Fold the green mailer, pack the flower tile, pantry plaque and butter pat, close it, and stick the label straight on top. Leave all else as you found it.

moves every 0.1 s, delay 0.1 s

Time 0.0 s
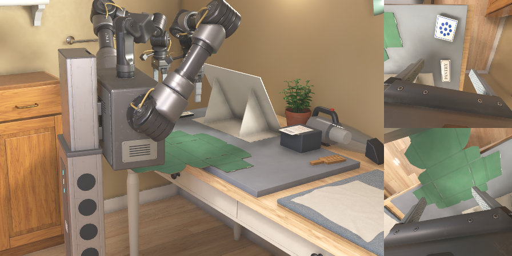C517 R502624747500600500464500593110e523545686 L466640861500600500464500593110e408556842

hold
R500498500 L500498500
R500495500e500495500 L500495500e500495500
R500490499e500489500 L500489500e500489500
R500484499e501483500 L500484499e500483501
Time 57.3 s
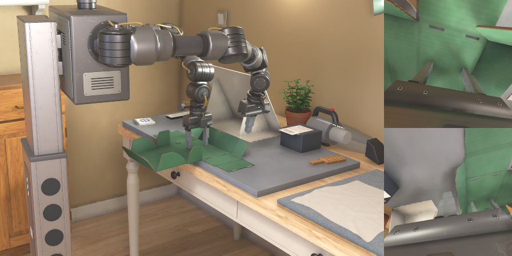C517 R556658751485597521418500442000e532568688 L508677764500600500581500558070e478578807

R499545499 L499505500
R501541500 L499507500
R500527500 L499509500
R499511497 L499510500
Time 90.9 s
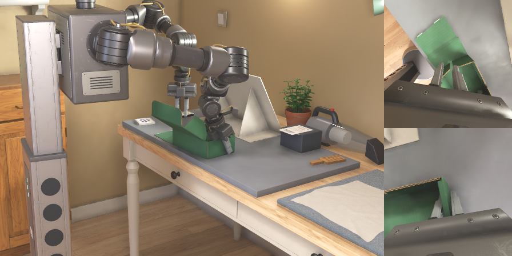C517 R537676746536589528561500421015e535580678 L491653793501600500596499471007e456556836

L487507535500544501500
L486513535500540500500e476500517
L485524534500525500500
L484534532500510500500
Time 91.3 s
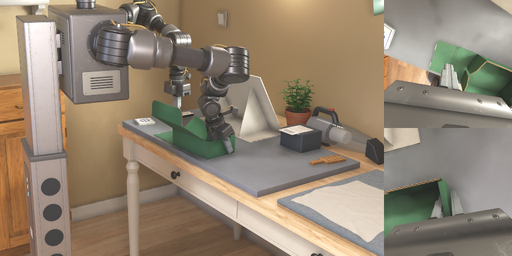C517 R538675746537588529561501421015e535580678 L485657807500600500565500424000e446556843

R503508502502500497500 L485536526
L488533519
L493527511
R503508501 L496523506
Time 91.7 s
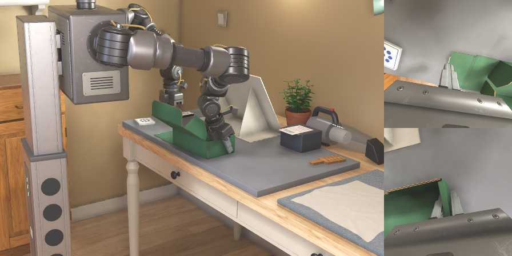C517 R538675747537588529561500421015e535580678 L479670817500600500562500421000e440565847

L500521503e496519501
Re499503501 L501520502e498520500
L503514498
L505506495
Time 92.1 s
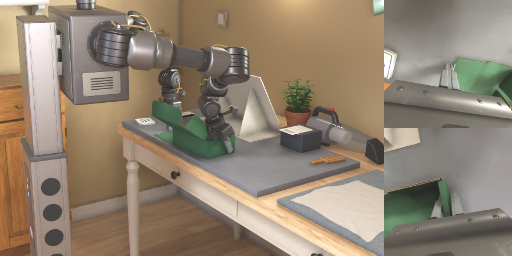C517 R538675746537588529561500421015e535580678 L479678818500600500562500421000e440571846

L506503494
L506502494
L505498495
L504492496
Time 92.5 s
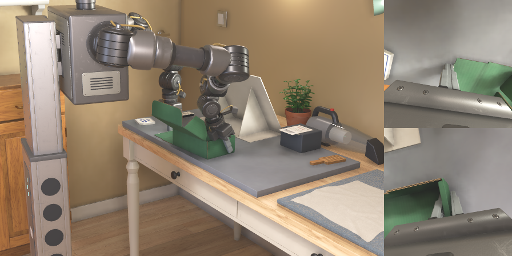C517 R538675747537588529562500421015e535580678 L479678817500600500562501421000e441572846

L505485495
L507481493498500499500
L510480489493500495500
L512480486487500490500
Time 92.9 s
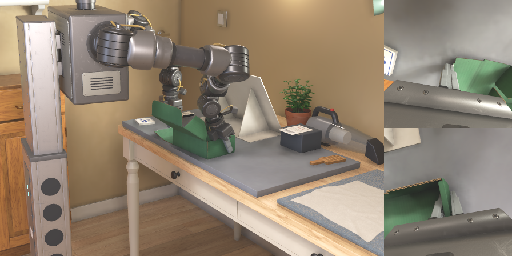C517 R538675747537588530562500421015e535579678 L480672816500600500562500422000e439568847

L514483484484500487500
L515487482484501487500
L517492479489501492500
L518497478
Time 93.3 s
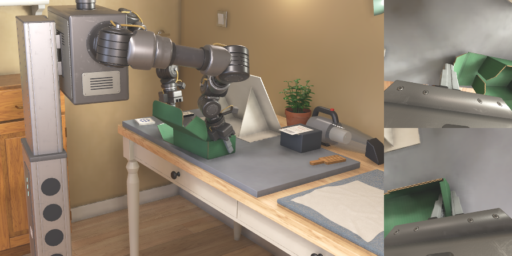C517 R538675746537588529562500421015e535579678 L484665811516597481560475424000e429568852

L517502481499500500500
L514508485501500501500
L507514492
L503518498e505508497
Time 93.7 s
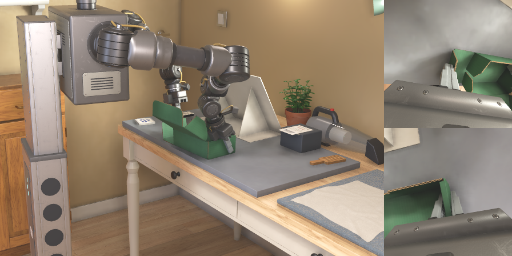C517 R538675746537588529562500421015e535579678 L490667804516597480560474424000e436570849

L500520502e502509498
L500520503
L500520501
L502516500
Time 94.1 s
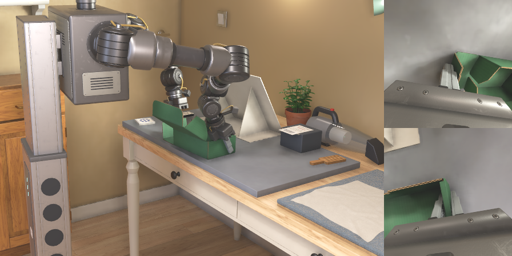C517 R538675746537588529562500421015e535579678 L490674804516597480560474424000e436574848

L503510497
L505503495
L505496495498500498500
L504491496495500496500
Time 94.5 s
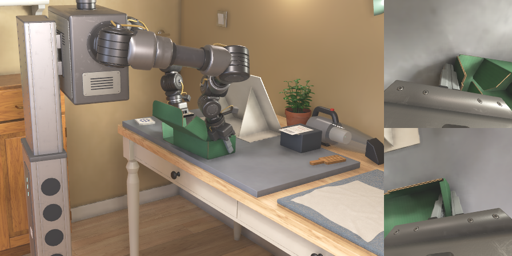C517 R538675746537588529562500421015e535579678 L490677803516597480560474424000e437576847

L504487496491500494500
L505486495489500492500
L507484493487500490500
L508483491487500489500
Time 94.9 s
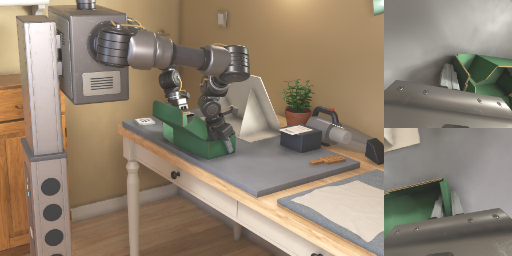C517 R538675746537588529562500421015e535579678 L491672802525592468557460428000e428576851

L510483488487500490500
L511484487488500491500
L509490491492500494500
hold
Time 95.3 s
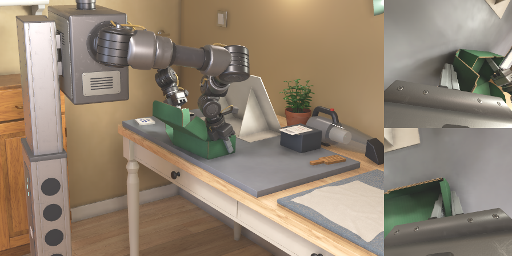C517 R538675746537588529562500421015e535579678 L495665798536581454550441436000e421578853

hold
hold
L506496495
L510490490
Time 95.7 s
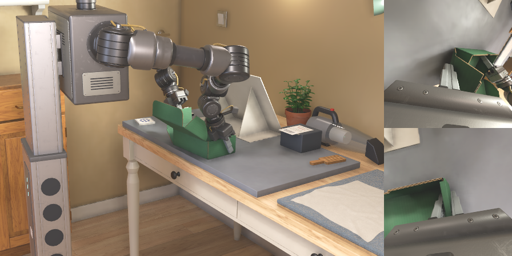C517 R538675746537588529562500421015e535579678 L495664797537580453549440437000e421578853

L513488486500501500500e514493497
L513490486e515495496
L513493487e514496496
L510497489500500500512
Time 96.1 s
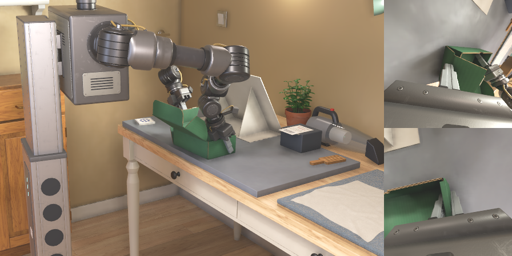C517 R538675746537588529562500421015e535579678 L500660791537580453549440437000e426576852

L506500494
L501503500500500500524
L499504504
L500504503500500500523
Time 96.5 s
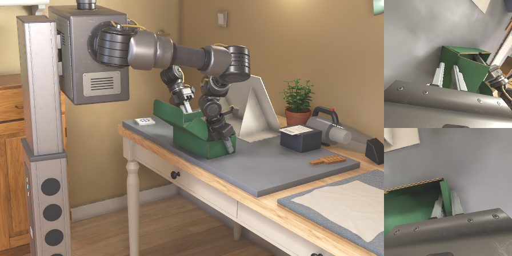C517 R538675746537588530562501421015e535579678 L501661790537580453549440436024e428576851

L508501493502499500500
L516498482504497500512
L519497477507497499500
L517499478509497499510
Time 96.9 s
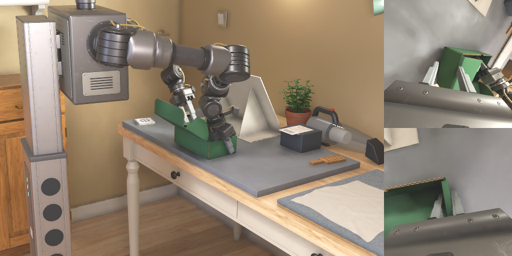C517 R538675746537588530562501422015e535579678 L505660786539582459551444435049e434576849

L510503490512496501500
L507503495512495501500
L505503497515495500500
L504502499518495500495
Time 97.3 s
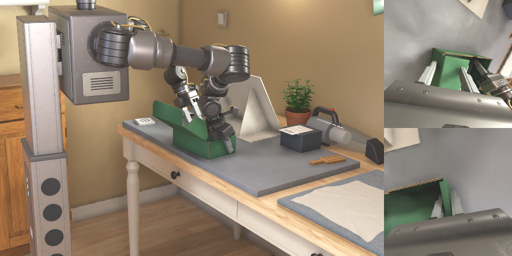C517 R538675746537588529562500421015e535579678 L508661783541588477555456429055e444574844

L503502501519495500500e537486477
L503503503520495500492
L503504502520496500500
L503508502520497500497
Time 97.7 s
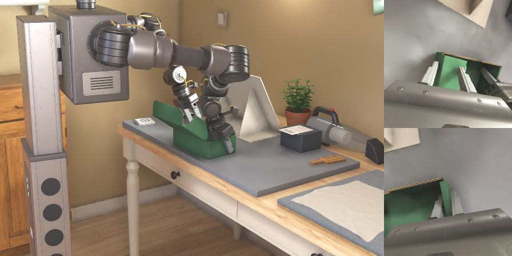C517 R538675746537588529562500421015e535579678 L508661783542591504560476424047e460569832

L503514502520498501500
L503520503518499501489
L501525504514500501500
L500528502508500501495
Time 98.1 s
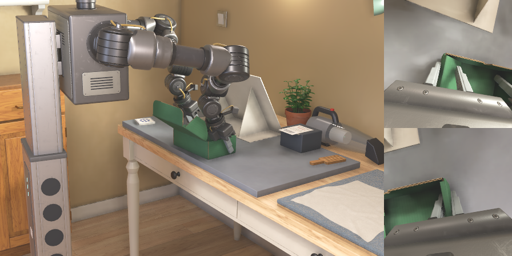C517 R538675746537588529562500421015e535579678 L508667785541587528561497421035e474572816

L498524504
L497517506500500501495
L496508508
L496504507
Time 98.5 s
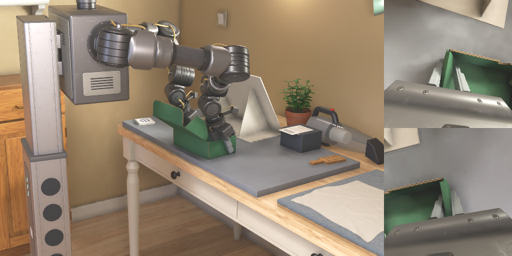C517 R538675746537588529562500421015e535579678 L507673786540586531561500421028e474577814

L497503506
L498503505
hold
L499502503500500500472
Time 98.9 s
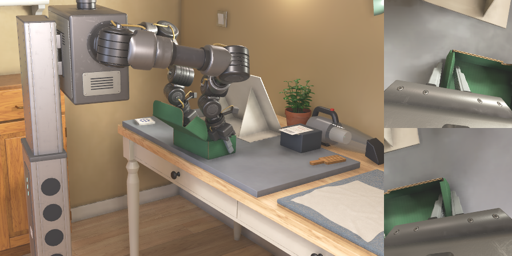C517 R538675746537588529561500421015e535579678 L507673786539587530561500421028e473577815

hold
hold
hold
hold
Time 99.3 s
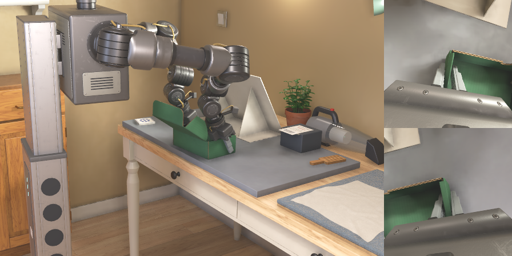C517 R538675747537588529562500421015e535579678 L506673787539587530562500421010e473577816

hold
L502502501
L502503501
hold
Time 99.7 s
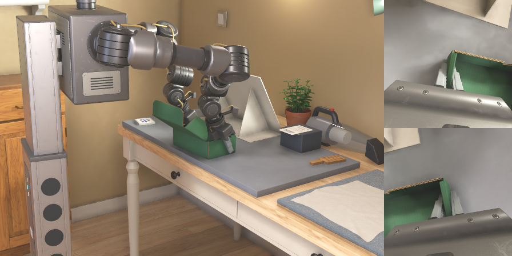C517 R538675747537588529562500421015e535579678 L506673787539587531562500421008e473577816

hold
L502504501
hold
hold
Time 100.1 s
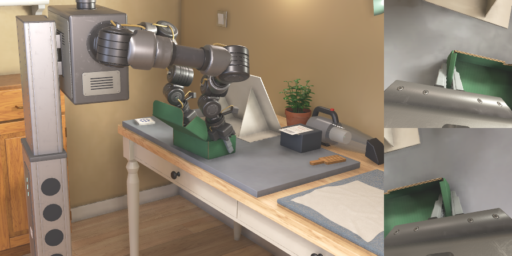C517 R538675747537588529562500421015e535579678 L506673787539587531562500421008e473577816

hold
L502509501500500500504
L502514501
L502519501e499512497
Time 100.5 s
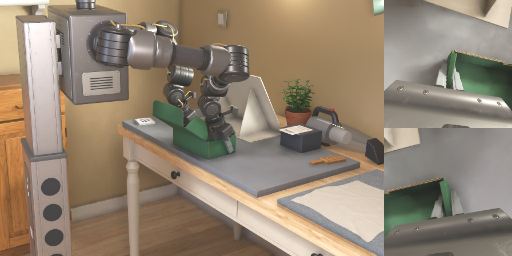C517 R538675747537588529562500421015e535579678 L506673787539586531562500421009e473577815

L502523501500500500504e499514498
L502522501e499514497
L502519501501501499504e500512497
hold
